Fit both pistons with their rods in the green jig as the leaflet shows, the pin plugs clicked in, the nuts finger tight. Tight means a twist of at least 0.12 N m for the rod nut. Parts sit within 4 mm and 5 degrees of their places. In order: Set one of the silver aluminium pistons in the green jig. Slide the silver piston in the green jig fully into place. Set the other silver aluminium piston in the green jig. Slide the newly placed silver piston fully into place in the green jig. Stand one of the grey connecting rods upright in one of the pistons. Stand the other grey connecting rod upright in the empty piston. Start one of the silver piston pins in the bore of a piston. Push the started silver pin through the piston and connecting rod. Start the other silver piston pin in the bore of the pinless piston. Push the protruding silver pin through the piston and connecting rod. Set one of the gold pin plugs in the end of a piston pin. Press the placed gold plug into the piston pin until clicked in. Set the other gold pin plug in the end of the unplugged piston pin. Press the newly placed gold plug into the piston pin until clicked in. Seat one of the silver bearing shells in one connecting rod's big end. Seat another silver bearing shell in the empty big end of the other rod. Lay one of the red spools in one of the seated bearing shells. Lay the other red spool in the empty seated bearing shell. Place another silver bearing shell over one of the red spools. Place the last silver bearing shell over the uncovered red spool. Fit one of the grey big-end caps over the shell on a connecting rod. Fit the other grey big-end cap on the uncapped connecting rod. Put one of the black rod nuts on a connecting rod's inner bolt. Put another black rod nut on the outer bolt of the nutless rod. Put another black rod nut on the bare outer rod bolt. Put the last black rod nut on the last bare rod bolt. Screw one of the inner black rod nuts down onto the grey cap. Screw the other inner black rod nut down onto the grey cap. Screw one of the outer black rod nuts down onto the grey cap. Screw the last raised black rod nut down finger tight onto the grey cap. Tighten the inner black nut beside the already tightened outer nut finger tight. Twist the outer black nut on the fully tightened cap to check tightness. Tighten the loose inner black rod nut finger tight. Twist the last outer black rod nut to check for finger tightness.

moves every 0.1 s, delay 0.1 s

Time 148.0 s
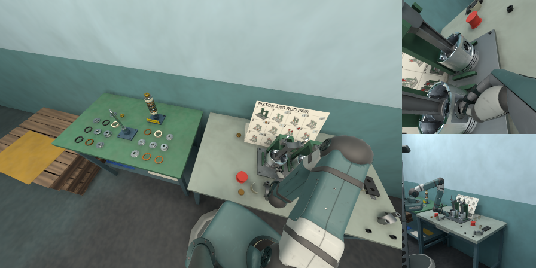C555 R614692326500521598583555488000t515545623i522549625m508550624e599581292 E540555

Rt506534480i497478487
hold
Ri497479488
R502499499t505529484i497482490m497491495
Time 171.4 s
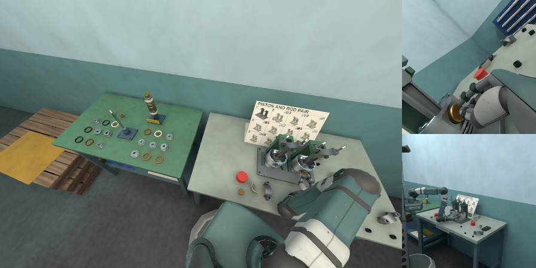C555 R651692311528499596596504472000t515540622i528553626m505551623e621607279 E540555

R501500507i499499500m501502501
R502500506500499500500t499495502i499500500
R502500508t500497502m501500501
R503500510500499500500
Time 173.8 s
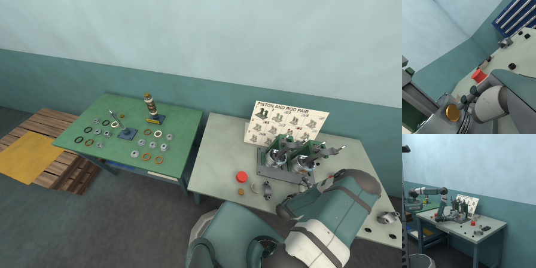C555 R645693306528505596596502471000t515552618i525547624m504549623e621606279 E540555

R436495517474484497500m500505503
R434497523473480496500t498491503i501503501
R435499529473477495500t498491502i501503501
R435499532474474494500
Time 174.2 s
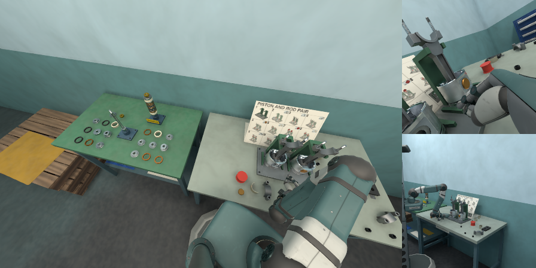C555 R620693312508540591599491496000t515550618i526548625m505550624e608593290 E540555

R434500535475472493500t497491502i502503501
R433500534476470491500
R432498532477469489500
R430496528479468488500t501509497i498495498m500495497
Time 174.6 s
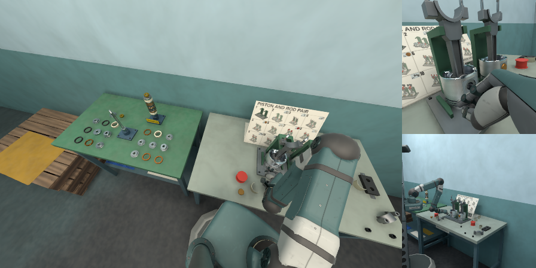C555 R593694324482569570592485538000t513542620i527551626m504554626e586577297 E540555

R428495524480467488500t504526488i495487494m500487492
R427493519481466487500t507537478i492481490m499480487
R425491514484465485500t500489505i500506502m502500502
R424489510486464485500t498481509
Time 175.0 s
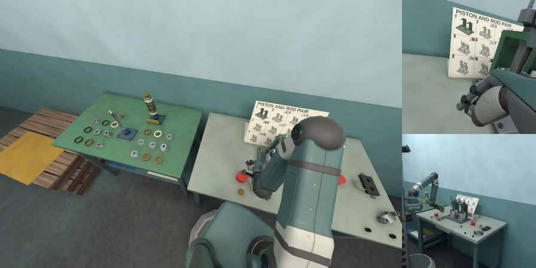C555 R565693331472589537562487577000t515559614i523544623m505544620e564562295 E540555

R423489507487463485500t497481509i503506502
R422488503489462484500t497483508i503504501m500507503
R422488499492462484500
R424488495494463485500t496483507i502504502
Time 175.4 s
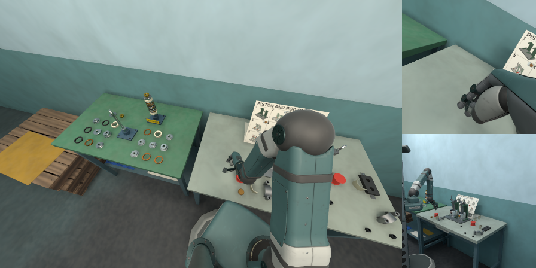C555 R536689332482598509513493599000t516556617i526549625m505546623e545552286 E540555

R431489491497467487500i502504502m500506503
R441491488498471490500
R456493490499479493500t495483504i501501500m500505502
R470495493500486496500t495485504m500504502
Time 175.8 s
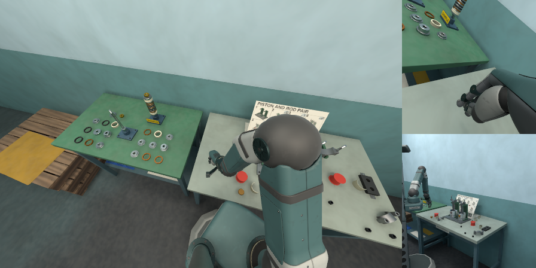C555 R513685328498600500469499595000t516554618i527552626m505547624e534548279 E540555

hold
R494499498500498500500t495487504m499505503
hold
hold
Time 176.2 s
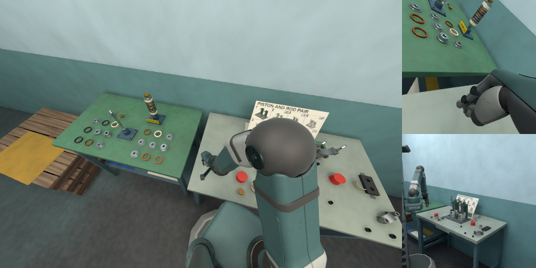C555 R507684327501600500461500592000t516551618i527549625m505545623e532547277 E540555

Rt495488503i502504500
Ri504505501m499506503
Rt495487503i504510502m499505502
Rt494476506i504524504m498499494
Rt492458507i501541503m499494477
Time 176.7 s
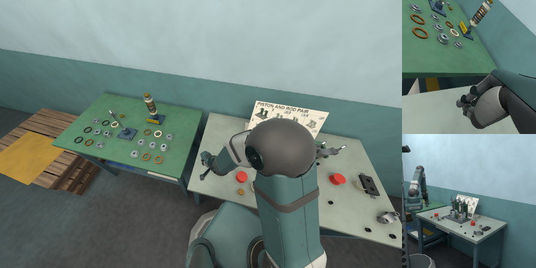C555 R507684327500600500461500592000t514542619i529555627m503547623e532547277 E540555

Rt495453504i493549498m501495461
R500500500t500457498i491538495m501502462
Rt504474497i492520495m500504479
Ri495508497m500502493
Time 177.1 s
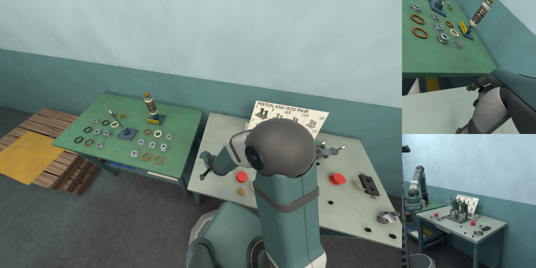C555 R507684327500600500461500592068t510490623i521602626m505544579e532548277 E540555

Ri496505498m500501496
Rt502499500i497504498m501501496
hold
Ri498502499m501500499
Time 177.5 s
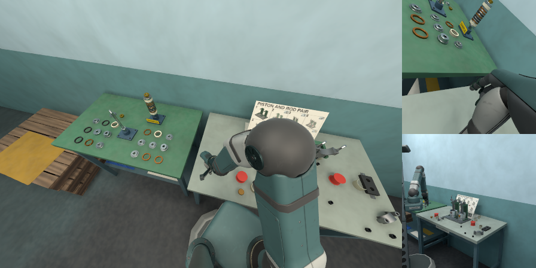C555 R507684327500600500461500592072t513487622i517603625m505545575e532548277 E540555

hold
Rt501501501i499503499m500499500 B500500497
B500500487
Rt501501501i499501500 B500500471
